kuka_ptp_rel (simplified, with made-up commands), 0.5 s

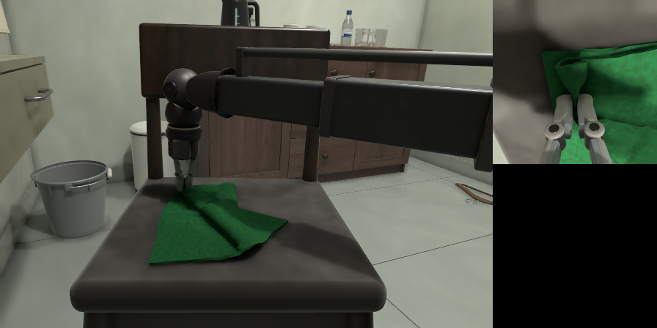R joints -30 163 163 1 -89 56, 750 406 491, 1 2 -100, -44 -90 -2, 4. Torso joints 187. Camera 135 590 755, 84 -44 -32, -46 -89 3

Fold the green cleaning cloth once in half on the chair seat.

PTP_REL {A1 -2.88, A2 32.9, A3 32.9, A4 -11.32, A5 -17.87, A6 1.41}
GRIP(0.0)
